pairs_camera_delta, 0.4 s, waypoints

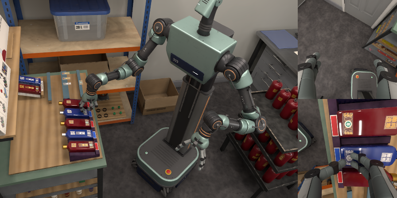R -381 67 1633, -32 70 64, -90 -2 -43, 10, tips 0 -12 136, 12 16 147, -12 15 147. L 201 293 1332, -41 83 39, -73 -55 41, 126, tips 0 75 145, 12 -74 147, -12 -74 147. Base. Camera 1331, 13 -69 -71

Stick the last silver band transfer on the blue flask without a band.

R: position x=-1 y=-5 z=-6 rotation rx=+0.4 ry=+1.9 rz=-1.7 grip=-3 thumb thumb_x=+0 thumb_y=+0 thumb_z=+0 index index_x=+0 index_y=-3 index_z=-1 middle middle_x=+0 middle_y=-3 middle_z=+0 | L: position x=+1 y=+0 z=+0 rotation rx=+0.0 ry=+0.3 rz=-0.3 | base forward=+0 left=+1 turn_left=+0.0
